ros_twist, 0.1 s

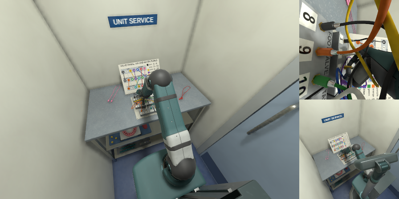R 715 -23 47, 41 -48 -78, 78 62 3, 1, tips 16 35 106, 18 57 109, 7 45 63. Base. Head -19 47. Camera 14 147 741, 65 -22 -73, -32 -95 0

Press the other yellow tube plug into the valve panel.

twist: {linear: {x: -0.002, y: -0.004, z: -0.019}, angular: {x: 0.00, y: 0.00, z: 0.00}}
gripper: {position: 0.000}
thumb: {thumb_x: 0.000, thumb_y: 0.000, thumb_z: 0.000}
index: {index_x: 0.000, index_y: 0.000, index_z: 0.000}
middle: {middle_x: 0.000, middle_y: 0.000, middle_z: 0.000}
cmd_vel: {linear: {x: 0.000, y: 0.000}, angular: {z: 0.00}}
head: {pan: 0.00, tilt: 0.00}
